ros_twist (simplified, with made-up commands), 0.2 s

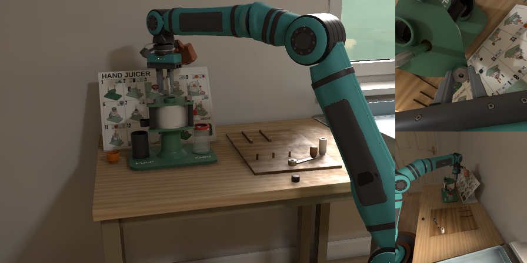R 752 432 225, 0 0 -100, 69 72 0, 27. Camera -672 712 505, 92 -25 -29, -27 -96 -3

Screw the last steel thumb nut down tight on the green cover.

twist: {linear: {x: 0.000, y: 0.000, z: 0.000}, angular: {x: 0.00, y: 0.00, z: -2.09}}
gripper: {position: 0.018}
